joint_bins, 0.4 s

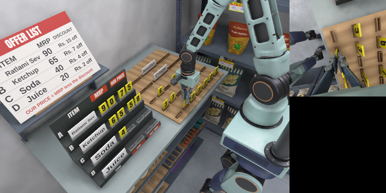R joints 18 24 19 135 -20 23 -73, 363 -5 69, -1 0 -100, 100 2 -1, 4. Torso joints 432. Base. Camera -25 639 847, 52 -48 -70, -75 -66 -10

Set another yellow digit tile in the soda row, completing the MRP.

125 100 151 114 153 168 129 0 128 128 128 128
